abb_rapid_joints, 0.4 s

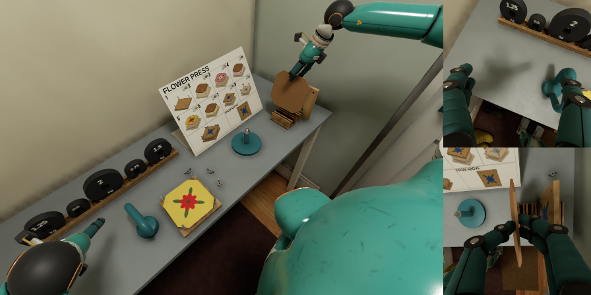R joints 85 89 -72 93 -80 68 -73, 535 -400 1033, 33 11 -94, 13 -99 -7, 0, tips 0 -9 145, 12 6 145, -12 6 145. L joints 6 86 9 136 -122 88 -17, 391 430 1001, 51 27 -82, 46 -89 -1, 126, tips 0 75 145, 12 -74 147, -12 -74 147. Torso joints 479. Base. Camera 99 184 1483, 55 -30 -78, -56 -83 -7
T_ROB_R: MoveAbsJ [85.3,88.9,-72.0,93.3,-80.4,67.9,-72.5], vmax, fine, tool0;
T_ROB_R: g_MoveTo 0.0;
T_ROB_R: Set_thumb [0.0,-9.2,144.7];
T_ROB_R: Set_index [11.5,6.4,145.3];
T_ROB_R: Set_middle [-11.5,6.3,145.5];
T_ROB_L: MoveAbsJ [6.5,85.7,9.4,135.9,-122.5,87.8,-17.0], vmax, fine, tool0;
T_ROB_L: g_MoveTo 126.1;
T_ROB_L: Set_thumb [0.0,75.1,145.5];
T_ROB_L: Set_index [11.5,-74.1,146.5];
T_ROB_L: Set_middle [-11.5,-74.1,146.5];
Set_torso [478.7];
Set_base [0.0,0.0,0.0];

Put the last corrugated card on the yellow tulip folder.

T_ROB_R: MoveAbsJ [91.3,86.7,-72.9,104.0,-76.8,66.0,-57.3], vmax, fine, tool0;
T_ROB_R: Set_thumb [0.0,10.8,133.7];
T_ROB_R: Set_index [11.5,-5.6,139.3];
T_ROB_R: Set_middle [-11.5,-7.7,138.8];
T_ROB_L: MoveAbsJ [6.3,85.8,9.7,135.9,-122.4,87.8,-17.0], vmax, fine, tool0;
Set_base [-0.3,0.0,0.0];
